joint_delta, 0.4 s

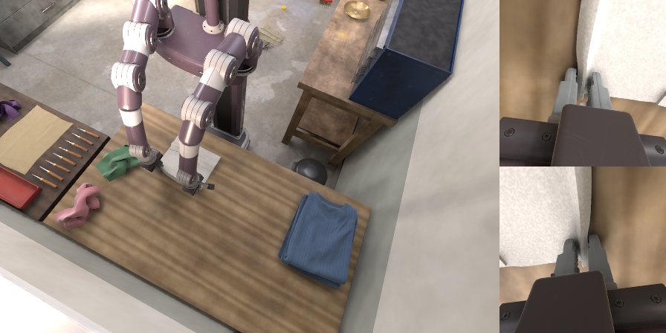R joints -19 100 -15 65 2 33 -72, 503 -32 815, -6 0 -100, 100 -1 -6, 17. L joints 0 88 5 61 0 28 -91, 515 190 814, -4 0 -100, -100 1 4, 17. Torso joints 883. Base. Camera 705 482 1884, -36 -10 -93, -43 90 7

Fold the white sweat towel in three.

R499498503508500492496493 L500501505504501491500493 B500500500
